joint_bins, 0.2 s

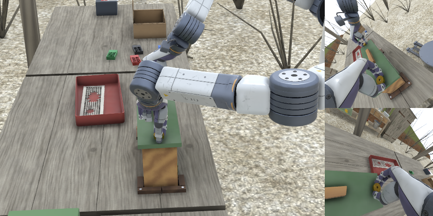R joints 113 25 -125 99 70 -73 112, 609 -146 165, 0 1 -100, 83 -56 0, 18, tips 15 29 124, 24 64 126, 6 62 125, -10 42 56, -22 42 51. L joints 89 35 -93 67 126 -72 -72, 615 148 165, 0 0 -100, 12 99 0, 19, tips 16 -28 124, 24 -62 125, 7 -63 125, -10 -43 56, -22 -42 51. Torso joints 725. Base. Camera 679 1350 850, -5 -89 -45, -100 7 -1

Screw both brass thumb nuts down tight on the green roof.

119 107 133 93 163 88 180 8 128 128 128 128 127 128 128 128 128 128 128 128 128 128 128 128 92 126 73 129 66 44 11 128 128 128 128 128 128 128 128 128 128 128 128 128 128 128 128 128 128 128
